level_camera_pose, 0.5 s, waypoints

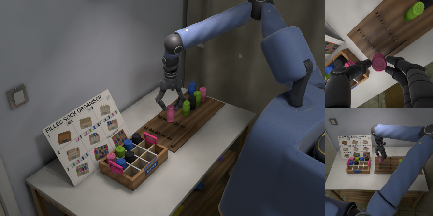R 42 974 1451, 1 100 0, 98 -1 22, 36, tips 0 -31 176, 15 29 178, -15 27 178. Base. Camera 1960, 0 56 83, 100 0 0
R511744613501600500598499522036t500500500i500500500m500500500 B500500500

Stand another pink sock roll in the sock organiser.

R477744574500600500598500521021t500503500i500498500m500498499
